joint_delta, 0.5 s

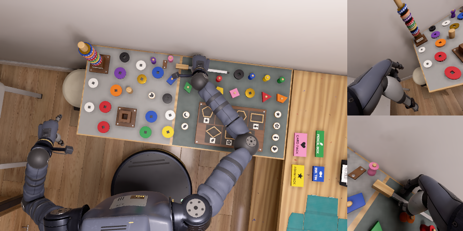R joints 56 46 -69 81 39 -58 55, 650 -309 34, -1 0 -100, 98 -21 -1, 20, tips 15 29 124, 24 64 125, 7 64 125, -10 40 65, -21 39 59. L joints 6 38 6 142 37 -104 27, 407 291 172, 0 0 -100, -100 0 0, 72, tips 15 12 123, 16 -105 124, 6 -44 74, -10 -40 66, -21 -39 60. Torso joints 727. Base. Camera 333 -174 1458, 7 -1 -100, -9 -100 0

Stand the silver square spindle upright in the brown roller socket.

R497499500495495507501496t500505500i500497500m500497500r500500501l501500500 L500500500500500500500501t500500500i500500500m500500500r499500501l500500500 B500500500
